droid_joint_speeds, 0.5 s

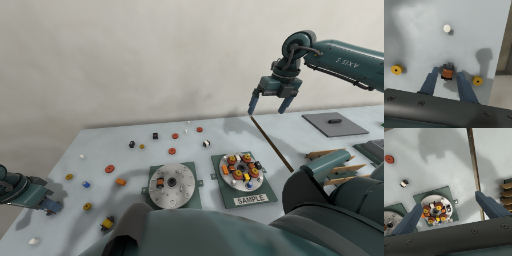R joints 141 81 -129 107 -80 98 -140, 380 -430 1023, 1 1 -100, -29 -96 -1, 110. L joints 90 72 -110 110 -97 72 10, 395 358 831, -1 1 -100, 48 88 0, 39. Torso joints 366. Base. Camera 107 -29 1300, 69 -26 -68, -35 -94 0

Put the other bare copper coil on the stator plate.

[0.00, 0.00, 0.00, 0.00, 0.00, 0.00, 0.00, 0.00, -0.02, -0.01, -0.01, -0.01, -0.01, -0.02, 0.00, 0.85, 0.000, 0.000, 0.000, 0.000]
